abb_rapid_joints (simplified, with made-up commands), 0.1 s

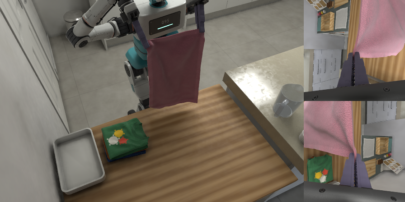R joints 128 58 -65 109 -85 105 -26, 437 -268 1308, 72 8 -69, 69 -22 69, 3. L joints 139 24 -84 97 -81 81 -8, 463 -5 1308, 68 -29 -67, -72 -15 -67, 3. Torso joints 336. Base. Camera 1176 -628 1952, -56 29 -78, 48 88 -2
T_ROB_R: MoveAbsJ [128.3,58.0,-64.7,109.3,-85.0,105.4,-25.7], v10, fine, tool0;
T_ROB_R: g_MoveTo 2.7;
T_ROB_L: MoveAbsJ [138.8,24.0,-83.7,97.0,-81.4,81.1,-7.7], v10, fine, tool0;
T_ROB_L: g_MoveTo 2.8;
Set_torso [335.7];
Set_base [0.0,0.0,0.0];

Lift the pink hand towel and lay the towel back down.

T_ROB_R: MoveAbsJ [128.7,58.2,-64.4,109.6,-84.6,105.8,-25.3], v50, fine, tool0;
T_ROB_R: g_MoveTo 0.0;
T_ROB_L: MoveAbsJ [139.2,24.1,-83.5,97.5,-81.3,81.3,-7.3], v50, fine, tool0;
T_ROB_L: g_MoveTo 0.1;
Set_base [-21.1,0.0,0.0];
